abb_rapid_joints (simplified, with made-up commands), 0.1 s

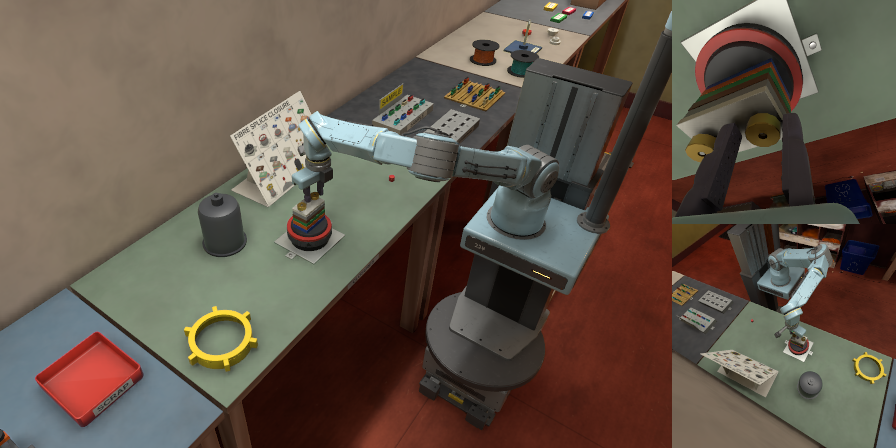R joints 16 63 -74 87 34 92 158, 402 -460 151, 0 0 -100, -98 19 0, 35. Torso joints 518. Camera 1303 264 1040, -61 -45 -66, -60 80 0
MoveAbsJ [16.1,63.0,-74.3,86.7,33.8,92.3,157.6], v10, fine, tool0;
g_MoveTo 35.4;
Set_torso [517.9];

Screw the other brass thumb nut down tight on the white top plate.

MoveAbsJ [18.2,59.9,-69.0,85.7,31.3,87.9,142.2], v300, fine, tool0;
